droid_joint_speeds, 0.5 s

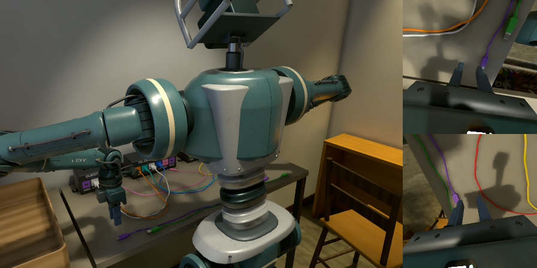R joints 76 92 -113 127 -114 62 -49, 265 -384 54, 0 -1 -100, 100 1 0, 30. L joints 69 72 -108 136 -123 70 -20, 262 262 53, -1 0 -100, -100 0 1, 30. Torso joints 448. Base. Camera -500 473 609, 77 -54 -34, -58 -82 1

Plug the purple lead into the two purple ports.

[0.00, -0.01, 0.00, -0.01, 0.00, 0.00, 0.00, 0.73, 0.00, 0.00, 0.00, -0.01, 0.01, 0.00, -0.01, 0.73, 0.000, -0.075, -0.018, 0.000]
